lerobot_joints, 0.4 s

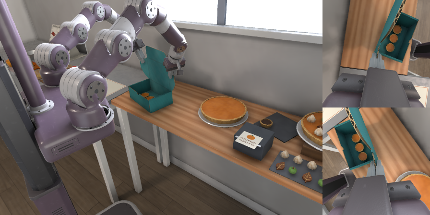R joints -17 60 -11 88 -133 -36 81, 562 63 189, 14 49 -86, 98 -22 3, 6. L joints 29 69 -12 68 -148 -67 56, 566 343 193, 13 -48 -87, -98 -19 -4, 2. Torso joints 833. Base. Camera -82 -809 675, 46 71 -53, 81 -58 -9
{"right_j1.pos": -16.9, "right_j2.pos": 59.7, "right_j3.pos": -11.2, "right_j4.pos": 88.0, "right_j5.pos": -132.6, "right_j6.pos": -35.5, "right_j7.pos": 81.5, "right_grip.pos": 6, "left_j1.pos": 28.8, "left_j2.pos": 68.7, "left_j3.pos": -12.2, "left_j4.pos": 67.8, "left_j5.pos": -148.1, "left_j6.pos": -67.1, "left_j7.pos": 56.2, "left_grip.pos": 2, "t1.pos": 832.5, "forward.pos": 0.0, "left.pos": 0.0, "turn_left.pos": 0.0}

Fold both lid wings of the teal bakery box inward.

{"right_j1.pos": -20.8, "right_j2.pos": 52.6, "right_j3.pos": -7.4, "right_j4.pos": 99.4, "right_j5.pos": -114.1, "right_j6.pos": -19.2, "right_j7.pos": 78.9, "right_grip.pos": 4, "left_j1.pos": 30.3, "left_j2.pos": 57.6, "left_j3.pos": -7.4, "left_j4.pos": 86.3, "left_j5.pos": -136.3, "left_j6.pos": -50.0, "left_j7.pos": 55.9, "left_grip.pos": 4, "t1.pos": 832.4, "forward.pos": 0.1, "left.pos": -0.1, "turn_left.pos": 0.0}
